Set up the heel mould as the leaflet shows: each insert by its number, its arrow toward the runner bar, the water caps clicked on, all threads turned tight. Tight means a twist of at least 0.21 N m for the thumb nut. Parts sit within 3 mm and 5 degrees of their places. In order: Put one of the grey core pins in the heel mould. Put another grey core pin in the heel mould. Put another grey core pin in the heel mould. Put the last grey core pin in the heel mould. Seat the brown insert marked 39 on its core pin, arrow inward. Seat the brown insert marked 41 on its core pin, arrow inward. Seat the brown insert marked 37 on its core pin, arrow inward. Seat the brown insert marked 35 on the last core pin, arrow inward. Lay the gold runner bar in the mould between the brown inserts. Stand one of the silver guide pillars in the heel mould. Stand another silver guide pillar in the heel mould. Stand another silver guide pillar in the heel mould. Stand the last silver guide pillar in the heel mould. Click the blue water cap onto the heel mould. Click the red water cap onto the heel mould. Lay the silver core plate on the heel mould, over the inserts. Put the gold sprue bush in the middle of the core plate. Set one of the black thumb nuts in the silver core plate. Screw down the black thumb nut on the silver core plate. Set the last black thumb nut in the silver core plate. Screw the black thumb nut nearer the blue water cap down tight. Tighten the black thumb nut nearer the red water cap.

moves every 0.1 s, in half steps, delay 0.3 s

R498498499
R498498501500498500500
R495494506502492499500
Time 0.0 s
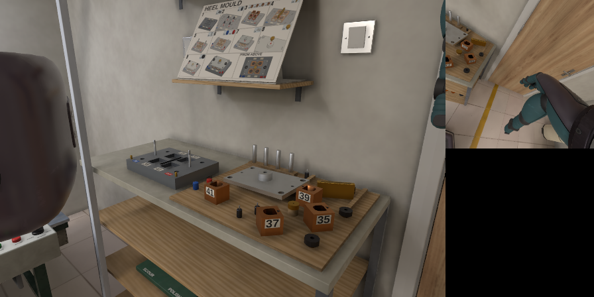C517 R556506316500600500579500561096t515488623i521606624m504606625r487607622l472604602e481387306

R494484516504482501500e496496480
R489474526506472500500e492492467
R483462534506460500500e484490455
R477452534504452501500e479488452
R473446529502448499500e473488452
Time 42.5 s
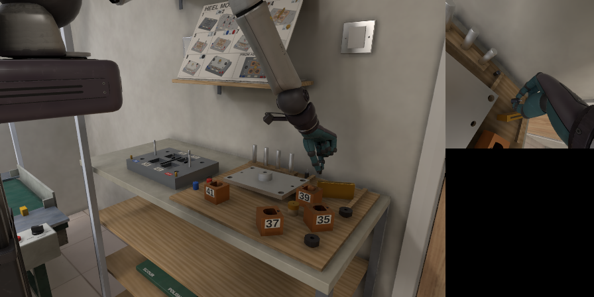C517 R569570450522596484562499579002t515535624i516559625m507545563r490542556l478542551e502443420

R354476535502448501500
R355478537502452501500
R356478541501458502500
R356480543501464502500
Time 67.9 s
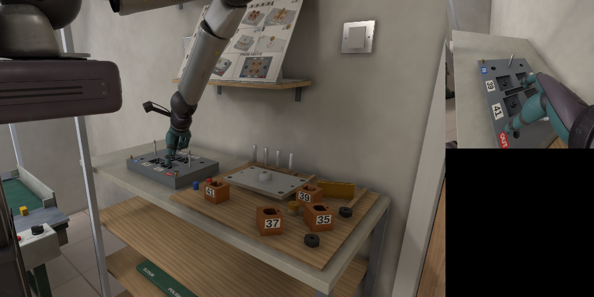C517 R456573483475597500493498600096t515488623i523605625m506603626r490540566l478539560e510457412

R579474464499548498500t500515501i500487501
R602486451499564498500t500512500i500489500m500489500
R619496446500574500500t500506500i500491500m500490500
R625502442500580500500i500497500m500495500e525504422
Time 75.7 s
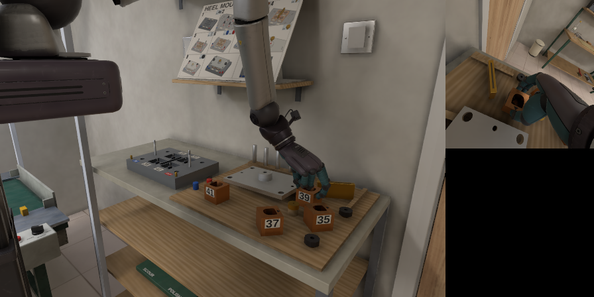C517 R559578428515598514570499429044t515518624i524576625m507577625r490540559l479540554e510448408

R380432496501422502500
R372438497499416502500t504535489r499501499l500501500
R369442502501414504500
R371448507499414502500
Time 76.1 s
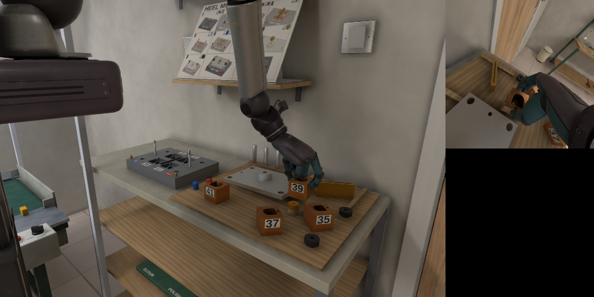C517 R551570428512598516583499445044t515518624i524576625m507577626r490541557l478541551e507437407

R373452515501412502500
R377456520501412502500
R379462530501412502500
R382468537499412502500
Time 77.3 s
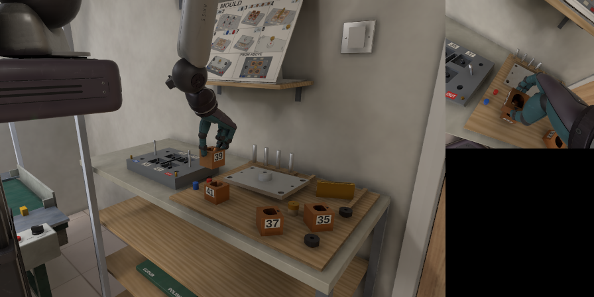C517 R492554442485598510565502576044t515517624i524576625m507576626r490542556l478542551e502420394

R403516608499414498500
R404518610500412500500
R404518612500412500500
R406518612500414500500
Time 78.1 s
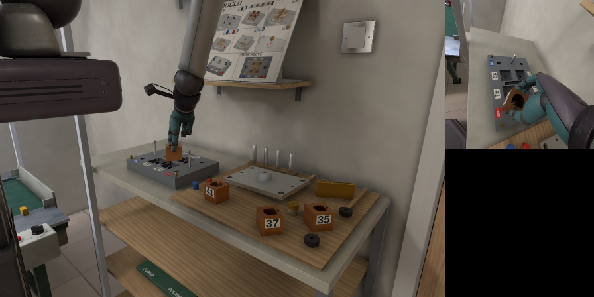C517 R460561474485599492473504596044t516517624i524576625m507576626r490543556l478542551e504436411

R445518560502452499500
R466522533502470499500
R485518513
R493512504
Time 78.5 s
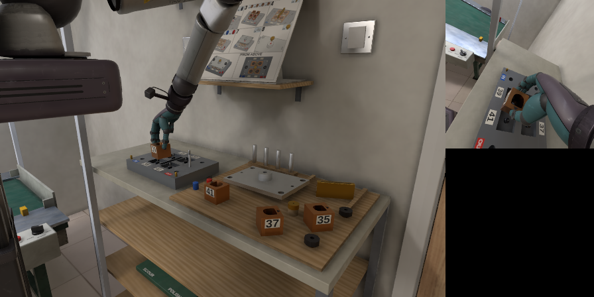C517 R446564491491599486434505575044t516517624i524576625m507576626r490543556l478542551e506457420

R498504501
hold
hold
hold
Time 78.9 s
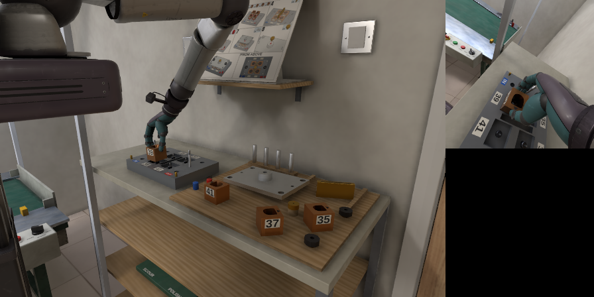C517 R441568495494599486425504566044t516517624i524576625m507576626r490543556l478542551e504465424

R499494498
hold
R499494496
hold
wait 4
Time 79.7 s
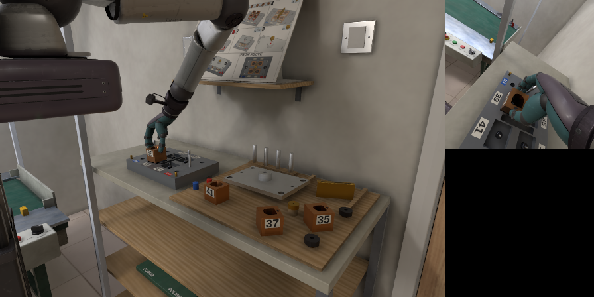C517 R441569495493599486425504566044t516517624i524576625m507576626r490543556l478542551e504466425

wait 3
R501494498501498498500
R501496498505498494500
R501498498
R499500496
R494498495
R493496496
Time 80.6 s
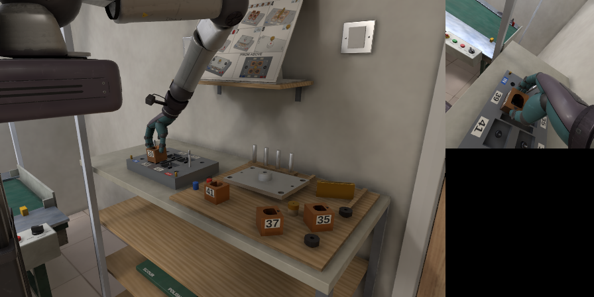C517 R442570495495599487425505565044t516517624i524576625m507576626r490543556l478542551e504465425

R495496497499500504500
R501498498498500509500
R506500498500500513500
R508502498500500513500
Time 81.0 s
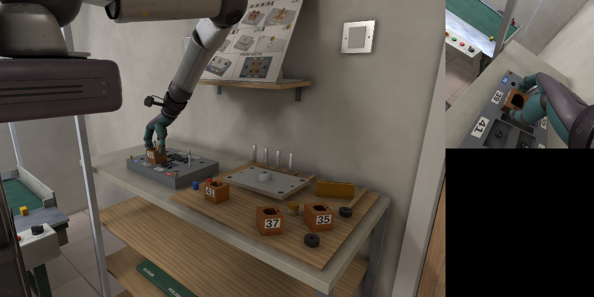C517 R441570495496599488424505565044t516517624i524576625m507576626r490543556l478542551e503465425

R506508498
R504510499
R503510497501500502500
R501506498
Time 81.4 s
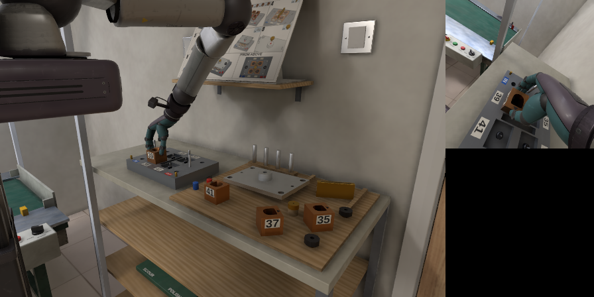C517 R442571495490599487424501565044t516517624i524576625m507576626r490543556l478542551e505470423

hold
R499498498
hold
hold
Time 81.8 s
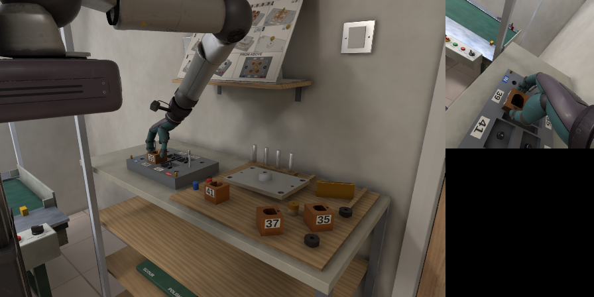C517 R442574495488598487424499565044t516517624i524576625m507576626r490543556l478542551e506474422

R499500498t502528493i498486497m499486496
Rt500510499i499495500m500495499
Rt500499500i500501500m500501500
Rt500497500i500503500m500503500
Rt500496500i500505500m500505500
Rt500493500i500508500m500508500r500498504l501498503
Rt499495500i500504500m500504500r500499504l500499503
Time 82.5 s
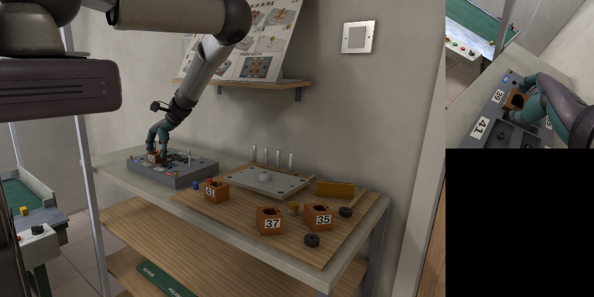C517 R442574495488598487424499565047t516515625i524577626m507577626r490543556l478542551e506474422

Rt499499500i500501500r500498507l501498505
Rm499499500l500499503
Rr500500504l500500502
R501492496r500500502l500500502
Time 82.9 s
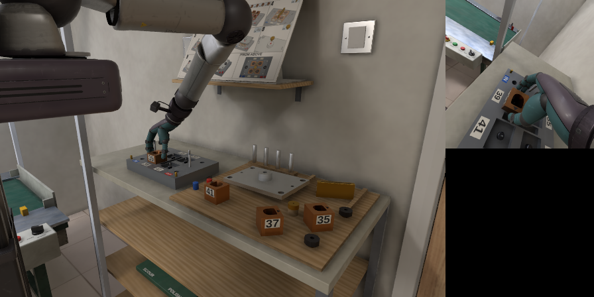C517 R442574495488598487424499565060t516509625i524584626m507584626r490541559l478541554e506474422

R503466495t500501500r500500502
R507438489502506499500r500500502
R527426465501524498500r500500502l500500502
R551430439503546497500
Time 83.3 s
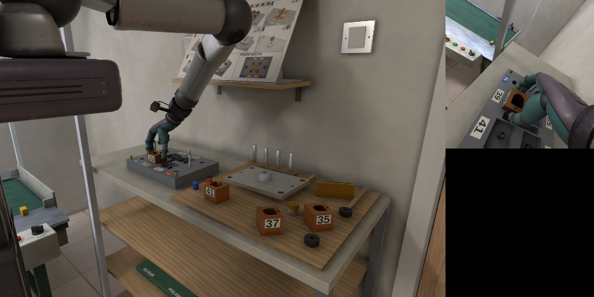C517 R442574495488598487424499565057t515511625i524583626m506583626r490541564l478540557e506474422

R572450412503564495500l501500501
R584466398505576494500l501499501
R588480390504580493500
R592486389502584493500
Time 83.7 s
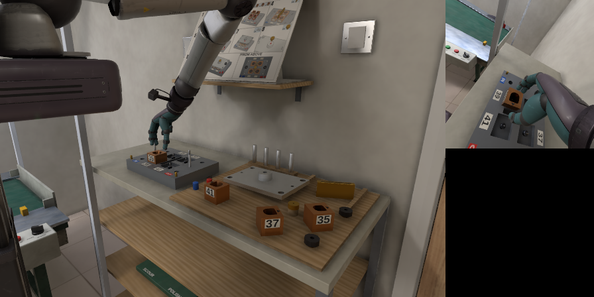C517 R447563490488599490435500576057t515511625i524583626m506583626r490541566l478540559e508462417

R595492390502584491500
R599496391501584489500
R599502391501584489500
R598508389498584488500
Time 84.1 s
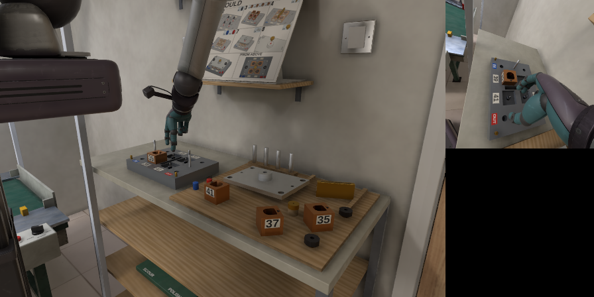C517 R461560473488599497474500597056t515511625i524583626m506583626r490541566l479539560e505436411

R596518390497584489500
R595526390495584489500
R593532393493584492500
R588536396493580492500
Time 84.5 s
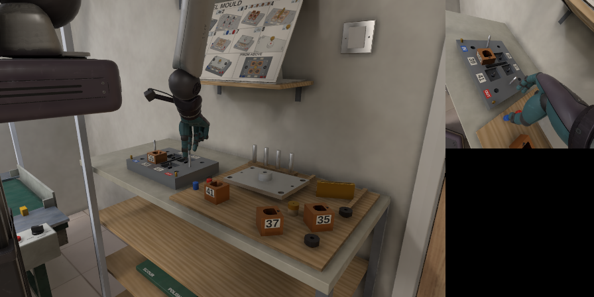C517 R478560457493600502521499598056t515511625i524583626m506583626r490541566l479539560e499426411

R568544419494560493500e531548491
R542550446496540495500e530558497
R519542473e522550504
hold
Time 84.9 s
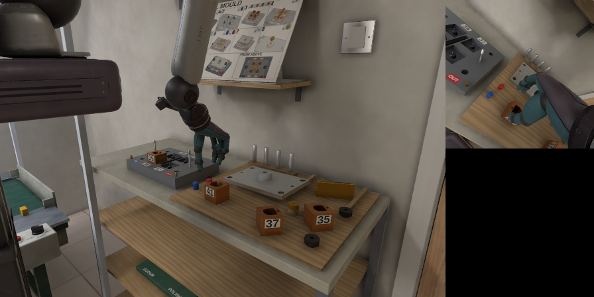C517 R493565440499600501562500578056t515511625i524583626m506583626r490541566l479539560e501428410

hold
hold
hold
hold
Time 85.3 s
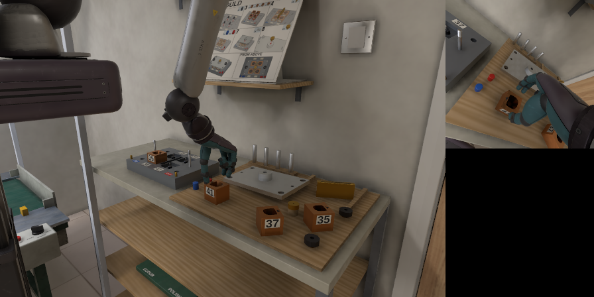C517 R497571435500600500571500570056t515511625i524583626m506583626r490541566l479539560e505436410

hold
R498516499t500497500i500503500m500503500
R498532499501502502500
R498540499
R499536498
R499524498500500500500
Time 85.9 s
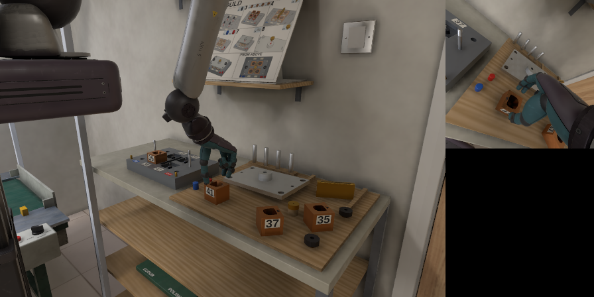C517 R497572435501600500571500570057t515511625i524583626m506583626r490541566l479539560e505437410

hold
hold
hold
hold
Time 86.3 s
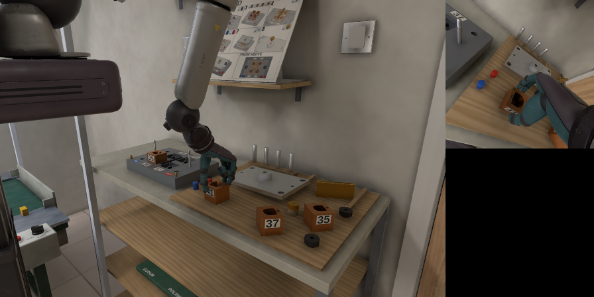C517 R497578435500600500572500569062t515509625i524585626m506586626r490541566l479539560e507443411

Rt500504500i500496500m500495500
hold
Rt500504500i500496500m500495500
Rt500504500i500495500m500494500
Ri500495500m500495500
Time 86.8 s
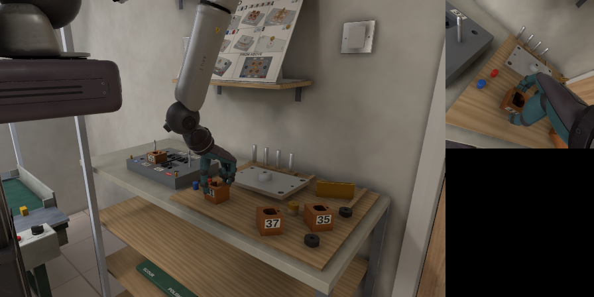C517 R497578435500600500572500570058t515510625i524584626m506583626r490541566l479539560e507444412

Rt500504500i500495500m500494500
Rt500504500i500499500m500500499
Rt500504500
Rt500506499i499495499m500495498r500500499l500500499
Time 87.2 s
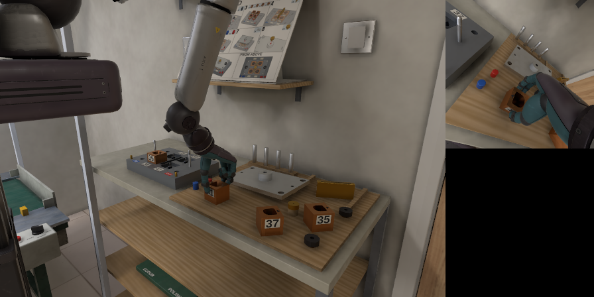C517 R497578435500600500572500570049t515514625i524578626m506578626r490541566l479539560e507444412

Rt501519496i499488498m500487497r500500497l500500498
Rt502531491i498481496m500481495l501500497
Rt503534490i498481496m500481494r500500497
Rt503535489i498480495m499480494r500500497l501501497
Rr500500497
Rr500500497l500500498
Ri499480496r500500497l500500498
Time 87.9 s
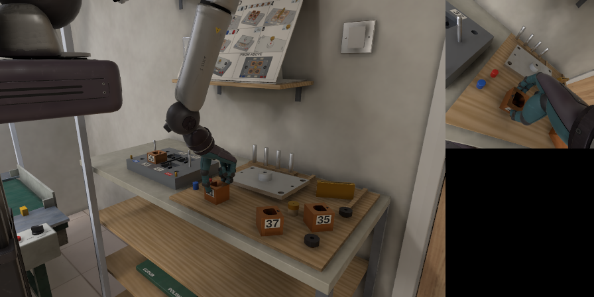C517 R497579435500600500572500570044t515518624i523577625m507577625r490540563l479539557e507444412

hold
Rr500501497l500501498
R498492499
R495468504
R488440514r500501498l500501499
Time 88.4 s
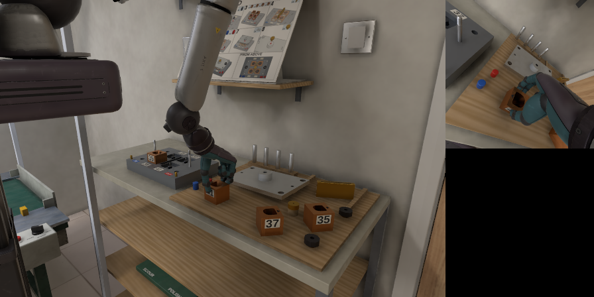C517 R497579435500600500572500570044t515518624i524577625m506577625r490540559l479540554e507444412

R468420539502498499500
R444412563504496499500
R423424586504494499500r499501499l500501499
R415436599504494499500
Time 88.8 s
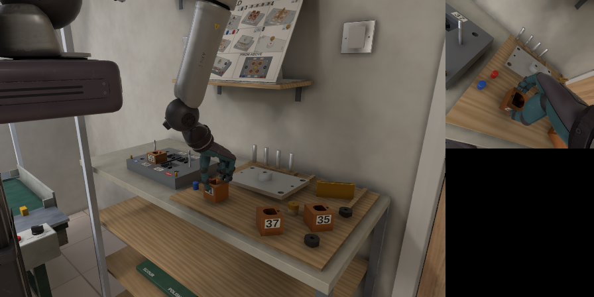C517 R496576436500600500572500569044t515517624i524576625m506576625r490541557l478540552e506440412

R408452605504494501500e427468570
R406462605506494500500e428480567
R404472606506494500500e430494567
R404482606506494500500e427502570
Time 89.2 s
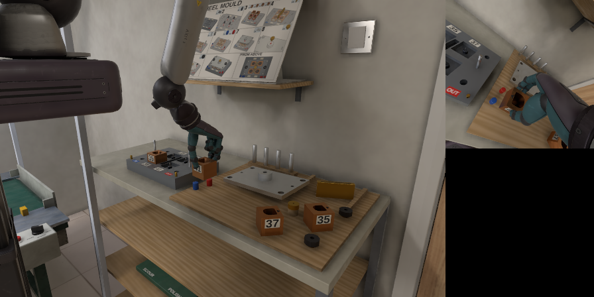C517 R486564448500600502570499571044t515517624i524576625m506576625r490542556l478542551e495429420

R402492606504494501500e429514569
R408504603504494501500e433526568
R423522586504494501500e449542561
R443538561504496501500e469554551
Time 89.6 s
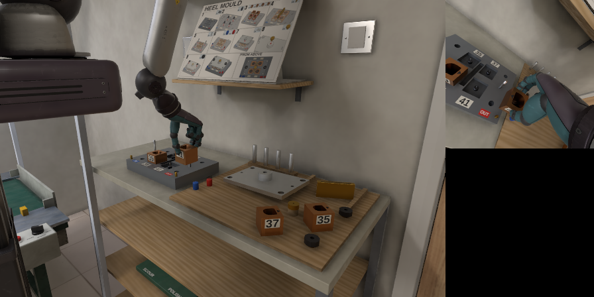C517 R471560465500600505568497573044t515517624i524576625m506576625r490543556l478542551e484427431

R469540534e484554538
R486534515e493544525
R495522504
R498512499
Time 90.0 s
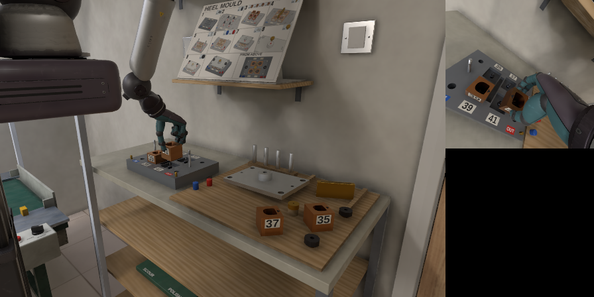C517 R457563480500600507566495575044t515517624i524576625m506576625r490543556l478542551e475432441

R499504496
hold
hold
hold
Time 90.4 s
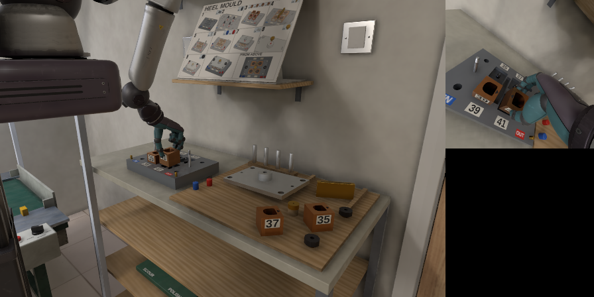C517 R456569483499600507565495575044t515517624i524576625m506576625r490543556l478542551e474438445

hold
hold
R499494498
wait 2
R499496498
R500498500
R500500500
R500500500
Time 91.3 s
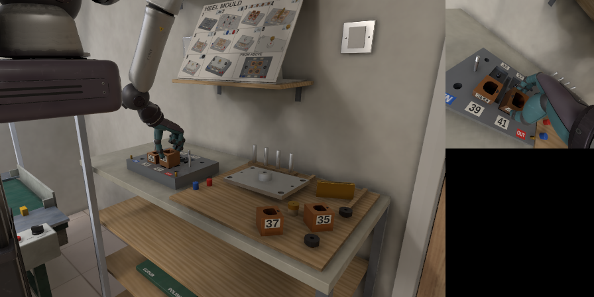C517 R456569482499600507565495575044t515517624i524576625m506576625r490543556l478542551e474439445

R498500494
R500498492
R500498494496500499500
R499498498490500501500
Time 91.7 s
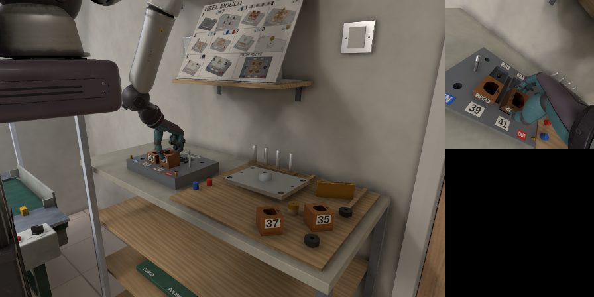C517 R456570483499600507565495575044t515517624i524576625m506576625r490543556l478542551e474440445

R499500504487500500500
R499502504489500499500
R499504502494500500500
R499508502496500499500m500482495
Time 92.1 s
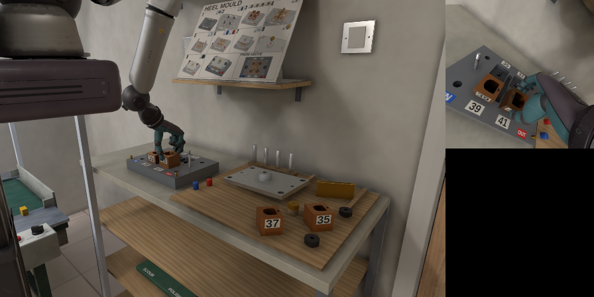C517 R455571483499600504565497576044t515517624i524576625m506576625r490543556l478542551e474440446

R500508500
R499506498
R499502498
hold
